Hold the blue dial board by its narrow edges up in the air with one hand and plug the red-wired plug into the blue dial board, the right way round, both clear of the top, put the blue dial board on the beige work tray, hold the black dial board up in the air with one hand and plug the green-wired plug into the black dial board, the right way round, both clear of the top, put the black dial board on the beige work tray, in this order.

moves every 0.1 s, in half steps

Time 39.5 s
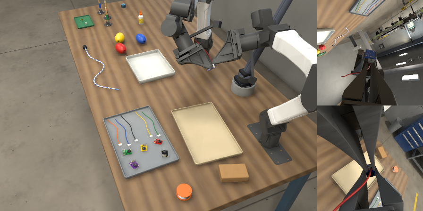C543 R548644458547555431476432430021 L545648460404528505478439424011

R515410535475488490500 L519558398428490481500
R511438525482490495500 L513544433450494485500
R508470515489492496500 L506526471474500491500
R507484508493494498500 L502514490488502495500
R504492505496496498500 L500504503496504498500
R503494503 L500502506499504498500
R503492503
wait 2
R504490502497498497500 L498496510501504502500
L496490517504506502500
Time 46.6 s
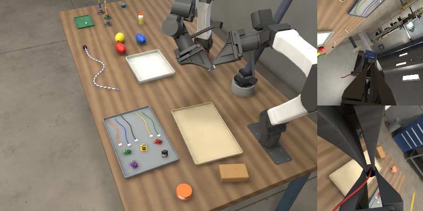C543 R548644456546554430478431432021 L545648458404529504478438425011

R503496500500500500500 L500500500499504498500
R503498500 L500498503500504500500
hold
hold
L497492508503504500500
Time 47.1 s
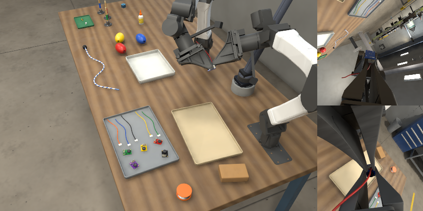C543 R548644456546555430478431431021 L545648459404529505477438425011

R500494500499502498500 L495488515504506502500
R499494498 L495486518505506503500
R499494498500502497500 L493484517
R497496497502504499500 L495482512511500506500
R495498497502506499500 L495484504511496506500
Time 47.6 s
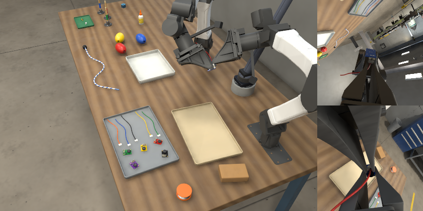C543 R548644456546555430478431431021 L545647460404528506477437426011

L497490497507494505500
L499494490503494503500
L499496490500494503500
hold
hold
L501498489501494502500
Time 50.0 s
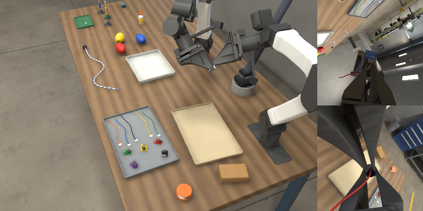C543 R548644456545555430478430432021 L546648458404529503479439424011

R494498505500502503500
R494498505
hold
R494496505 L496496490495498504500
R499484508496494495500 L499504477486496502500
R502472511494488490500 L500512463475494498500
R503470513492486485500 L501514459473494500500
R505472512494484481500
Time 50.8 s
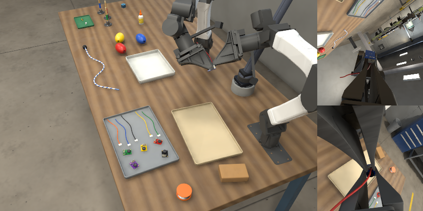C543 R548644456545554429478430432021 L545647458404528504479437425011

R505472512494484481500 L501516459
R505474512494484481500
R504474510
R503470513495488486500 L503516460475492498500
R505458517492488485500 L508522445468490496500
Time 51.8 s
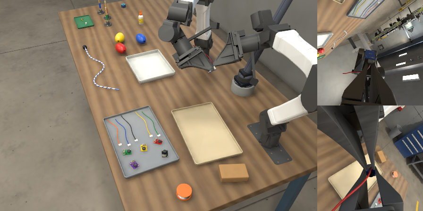C543 R548644455553550432478430432021 L546648457404529502479437425011

L518542393426486485500
R510408539481486482500 L516540400430486487500
R507436526488490486500 L510526433451490493500
R501466513496494490500 L501512467475494498500
R498482504499496493500 L497500487489498502500
R496492501500498494500 L494490500498498504500
R496494501 L493488501500498503500
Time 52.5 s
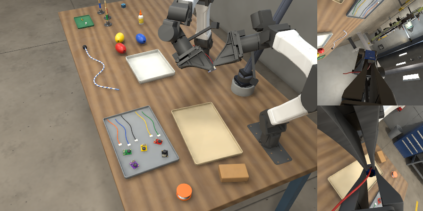C543 R548645455553551432479431431021 L546648458404529503479437425011

R496494501502498493500 L494490500500498503500
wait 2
L497494500
L497496500500500500510
L499496498500500500506
hold
R496496498502500496500
L499498498502498499500
L500502497502494490500
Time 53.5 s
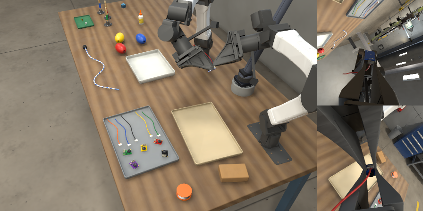C543 R548644456554551433478431431021 L546648458404528503479437425017

L505506496501488480500
L503504497502482475500
L503502500502480472500
L502502499503484476500
L503502497501488480491
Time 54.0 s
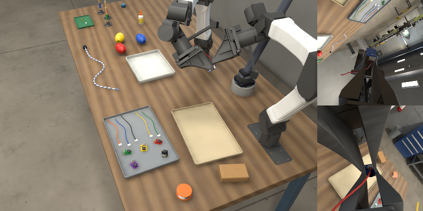C543 R548644456554551433478431431021 L545647459407537496480440422017

L502502496501492486500
L502500499501496492500
L502500499
hold
R499492498499500496500 L505502496500498494500
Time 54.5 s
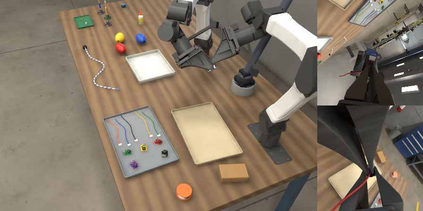C543 R548644456554550433478431431021 L545647459409541493480441422006

R503488500497500497500 L508508491499496493500
R504480502496498495500 L514516477489496488500
R505468506492498494500 L521524460479496482500
R506444516486494491500 L531534438463498474500
R507418526479492489500 L541542413447498464500
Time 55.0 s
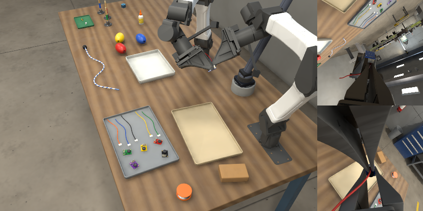C543 R548644456554550432478431431021 L545648457410542491480440422006

R508396536474490486500 L554552389434498455500
R510380545470488484500 L564558370421498447500
R510376547469488482500 L565560365417498445500
hold
hold
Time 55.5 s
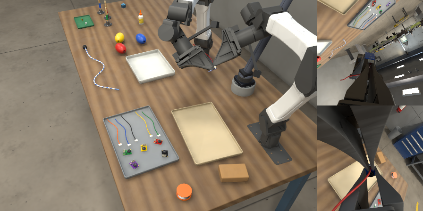C543 R548643455554549431478430432021 L546648456411544490479439424006

R510388547473488484500 L559554379425498451500
R509418535479490489500 L543544412446498462500
R509452522488492492500 L526530451469500477500
R506476510495496494500 L511512485489500491500
R504496505500498497500 L499494514506502500500
R503498503 L497490521510502502500
R503498503
L496492517507502502500
L496492514507502502500
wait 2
R487504501499496498500 L511488501501498502506
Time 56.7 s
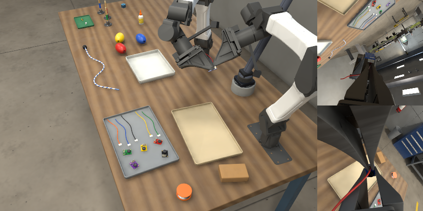C543 R548644455554550432478430432021 L546648457410543491479440422006

R472518501497494500500 L523480487498490501500
R447546509502494499500 L522470465497478503500
R425582518510496499500 L510460433498462504500
R417624536531506502500 L485456383504440507500
R423652546555514508500 L465456342509422508530
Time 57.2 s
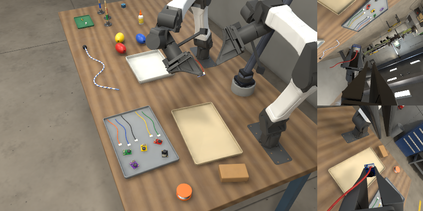C543 R539652457554552433478432430021 L548644453412543481489442419012

R442660535581522517500 L467464314511410506500
R460666512605526525500 L481476309511410501500
R465664491611526536500 L498488316506420489500
R470654475606524545500 L504502329502432469500
R482656479591520546500 L501522353501460438500
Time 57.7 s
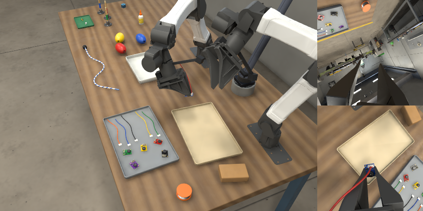C543 R531679454536585463475470408021 L542642413443547433538443428042

R487664488575516540500 L489542384507492411500
R489666502558512529500 L462560427515528396500
R489656509541508520500 L437572462524558394500
R492622512 L419576489533582402500
R496590514515504508500 L407578507540596412500
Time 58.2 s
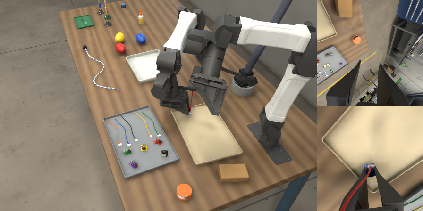C543 R531703454523596488474494404021 L538652398476575439495436423042

R499566511510504505500 L397582519545606424500
R501552504508502503500 L389588528547614432500
R503546503507502502500 L383596536551618442500
R503548503 L375604543554622453500
R502552506 L372612546556624464500
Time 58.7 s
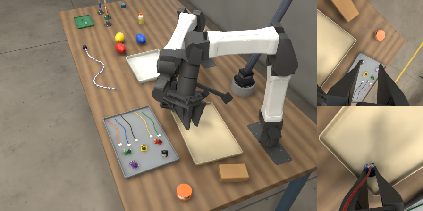C543 R531705455523597489474495404021 L522669401488595472430472434042

R502554506508502501500 L369618548558624475500
R502558506 L371624547558618487500
R502560506 L379626545557606495500
L404628539550586499500
R502560506510502502500 L434626531541566501500
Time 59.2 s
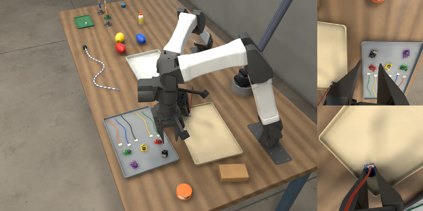C543 R531705455523597489474495404021 L506692407498600507402499480042

L460604524528544502500
L482584519518526500500
L492560512
L492540507
hold
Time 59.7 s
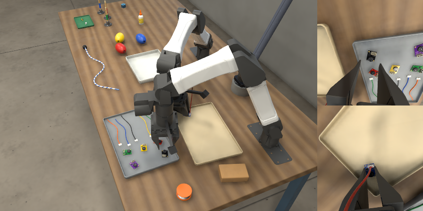C543 R531705455523597489474495404021 L504702410500599516400501493042

hold
R500520500501502502500 L497528497503498500500
R499486496494500502510 L501536492499494498500
R499478496 L501542489
R498480494493500504500 L501546489
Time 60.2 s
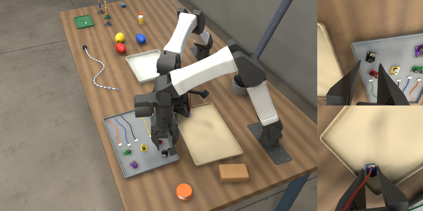C543 R531705455523597489474495404031 L504704409499599516400500493042

L499546490
R498482494494500502500 L501544492
R493486498498498501500 L502542493500494497500
R483482502501496502519 L505538493
R460438503495494507500 L505536493
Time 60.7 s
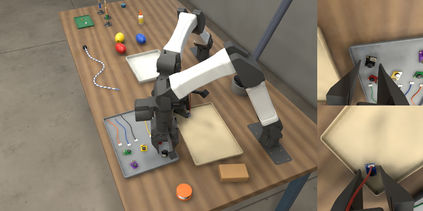C543 R530704455524597489474495404042 L504707409499599516400500493042

R433394508488492513500 L506536495500496494500
R404382536488492516500 L506534495
R382388572490492516500 L505534496
R382406611498492513500 L505532496
R392418640504492510500
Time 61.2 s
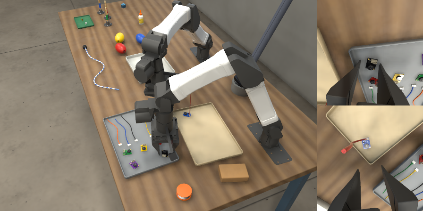C543 R515690459518597482475487404050 L504709409500599516400501492042

R406422657504490510500
R422430669505488509500
R439446682508488506500 L505532496500496494500
R450458685
R464468689510488502500
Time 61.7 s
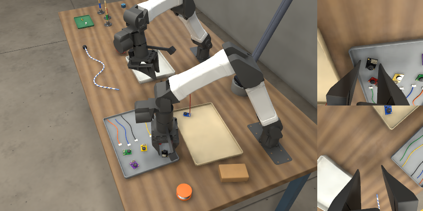C543 R496679490514598484474488404050 L504709409500599516400501492042

R481474690508486501500
R500478691509486498500
R519484688507486496500
R535490677506488495500
R545496660505488493500
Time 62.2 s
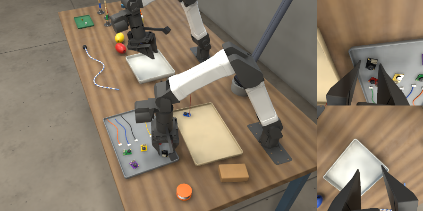C543 R494678520517598488474493404050 L504709409500599516400501492042

R551500634505490493500
R552502608503492495500
R547500581502492496500
R537500558500494497500
R525498537
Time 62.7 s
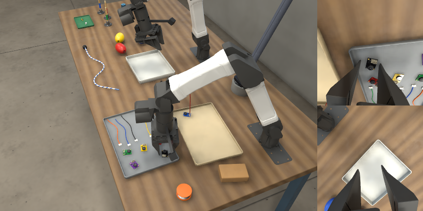C543 R503679540522597489474495404050 L504709409500599516400501492042

hold
R512496516501496502500
hold
L505528496
L500510497500498500500
L494494500500500503497
L494490500500500506500
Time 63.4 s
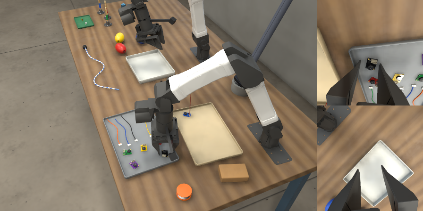C543 R503679541522597489474495403050 L504709409500599516400501492040

L496490501498500504497
L497490500500500503497
L497490500500500503497
L499492498500500503497
L497492500500500503497
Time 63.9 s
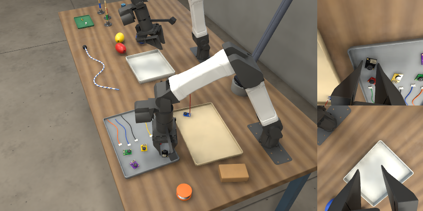C543 R503679541522597489474495403050 L504708409500599516400501493033

L497492500500500503497
L497492500500500503497
L497492500500500503497
L497492500500500503497
L497492500500500503497
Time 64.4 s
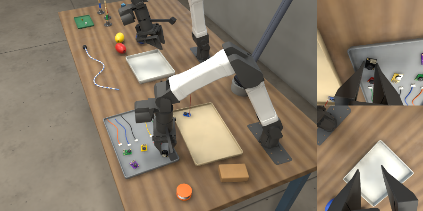C543 R503679541522597489474495403050 L504708409500599516400501493025

L497492500500500503497
L497492500500500503497
L497492500500500503497
hold
L499488498500498503497
L504468499497494500500
L507446505496488495500
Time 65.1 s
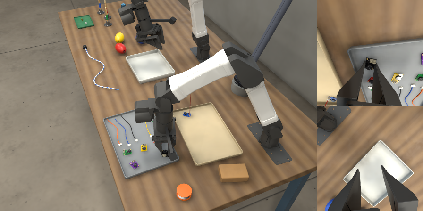C543 R503679541522597489474495403050 L504708409500599516400501492021

L504436526494478490500
L490430552491468487497
L477438592489458488500
L472456626491452487500
L479482649492448485500
